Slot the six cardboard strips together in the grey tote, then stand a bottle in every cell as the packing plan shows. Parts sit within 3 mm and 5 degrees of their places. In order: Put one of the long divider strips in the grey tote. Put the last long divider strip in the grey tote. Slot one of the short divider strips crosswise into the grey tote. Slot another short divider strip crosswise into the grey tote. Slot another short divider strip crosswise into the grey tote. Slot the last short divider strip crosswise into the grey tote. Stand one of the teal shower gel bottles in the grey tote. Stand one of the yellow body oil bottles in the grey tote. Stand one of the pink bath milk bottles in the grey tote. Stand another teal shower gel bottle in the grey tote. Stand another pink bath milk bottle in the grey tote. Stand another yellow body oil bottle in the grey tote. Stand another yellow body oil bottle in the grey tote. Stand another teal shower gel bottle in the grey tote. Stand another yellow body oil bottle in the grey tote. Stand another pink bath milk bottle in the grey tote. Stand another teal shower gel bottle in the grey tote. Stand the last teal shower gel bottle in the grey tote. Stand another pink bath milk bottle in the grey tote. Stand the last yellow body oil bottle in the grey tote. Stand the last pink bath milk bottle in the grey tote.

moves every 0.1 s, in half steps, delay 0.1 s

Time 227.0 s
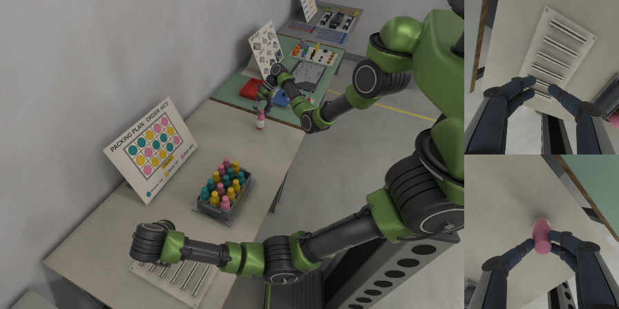C545 R548725556500600500592500540018t500482646i512517647m488517647e596681483 L457712346500600500511500599019t500519645i512483647m488482647e539676328

Rt500507497i500495497m500495497
Rt500512495i500491496m500491496
Rt500516494i500488496m500489496
R501492496t500514494
R499470490i500488496m500489496
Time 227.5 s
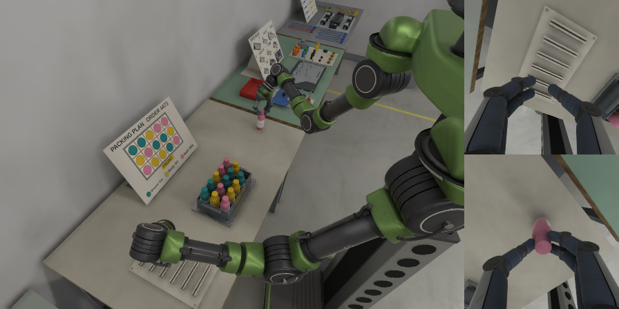C545 R548725556500600500592500540015t500484645i512516647m488516646e596681483 L457712346500600500511500599019t500519645i512483647m488482647e539676328

R497446479
R491430448
R483430417
R479446388500500498500
R479460376
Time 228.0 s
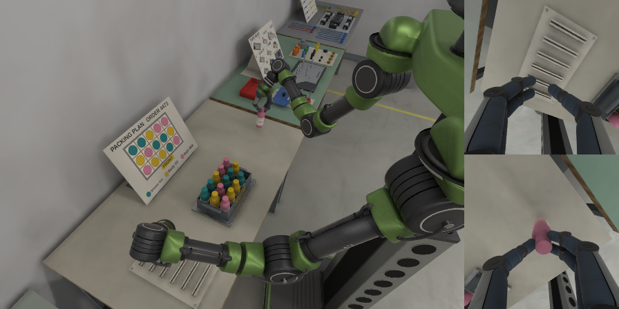C545 R546714546500600500592500540015t500484644i512517647m488516646e596683479 L457712346500600500511500599019t500519645i512483647m488482647e539676328

R480472370
R480478370
R480480370
R480480370
R480480368498500498500
